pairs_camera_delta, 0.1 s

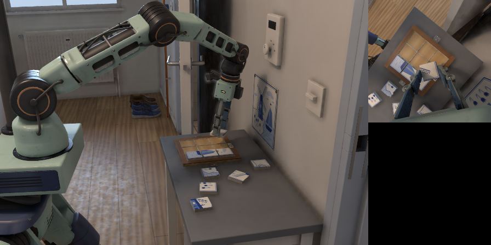R 129 16 1395, -14 89 44, 44 -34 83, 51. Base. Camera 631, -2 -93 -38

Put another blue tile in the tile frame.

position x=-4 y=-2 z=+15 rotation rx=+0.3 ry=-8.3 rz=-3.6 grip=-9 | base forward=+0 left=+0 turn_left=+0.0
